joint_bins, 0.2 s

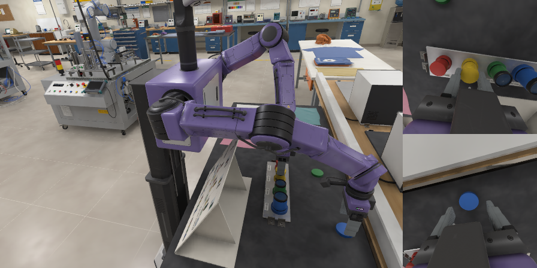R joints 100 12 38 60 -34 -64 49, 611 -159 852, 0 0 -100, -1 -100 0, 76. L joints 124 -2 33 110 -47 -36 83, 399 44 870, 0 0 -100, -1 -100 0, 41. Torso joints 798. Base. Camera 369 -780 1502, -31 81 -50, 95 31 -7

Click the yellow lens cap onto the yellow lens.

128 128 128 127 128 128 128 206 127 127 127 127 127 129 128 92 128 128 128 128
